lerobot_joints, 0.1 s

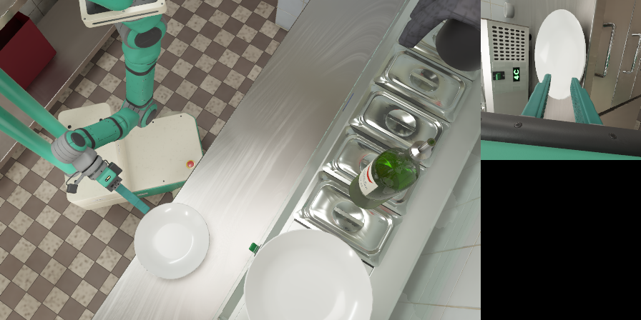R joints 164 11 -31 135 66 -110 -128, -66 -431 105, 51 -63 -59, -37 46 -81, 36. Camera 174 -724 1357, 6 28 -96, 97 -22 0
{"j1.pos": 164.4, "j2.pos": 10.9, "j3.pos": -31.4, "j4.pos": 134.7, "j5.pos": 65.7, "j6.pos": -110.4, "j7.pos": -127.8, "grip.pos": 28}

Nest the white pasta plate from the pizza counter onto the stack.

{"j1.pos": 161.3, "j2.pos": 6.7, "j3.pos": -21.5, "j4.pos": 132.3, "j5.pos": 66.2, "j6.pos": -112.1, "j7.pos": -135.6, "grip.pos": 28}
